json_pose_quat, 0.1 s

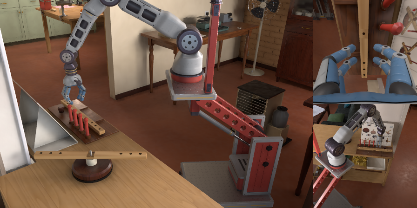R 826 -47 851, -1 0 -100, 79 61 0, 42, tips 19 -29 146, 18 29 147, -18 29 146, -18 -29 146. Base. Camera 471 1413 1548, -6 -89 -45, -100 6 1
{"arm": {"position": [0.826, -0.047, 0.851], "rotation": [0.003, -0.441, -0.898, 0.001], "gripper": 0.042, "thumb": [0.019, -0.029, 0.146], "index": [0.018, 0.029, 0.147], "middle": [-0.018, 0.029, 0.146], "ring": [-0.018, -0.029, 0.146]}, "base": [0.000, 0.000, 0.000]}

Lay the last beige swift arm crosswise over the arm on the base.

{"arm": {"position": [0.828, -0.056, 0.814], "rotation": [0.001, -0.447, -0.895, 0.000], "thumb": [0.019, -0.030, 0.146]}}
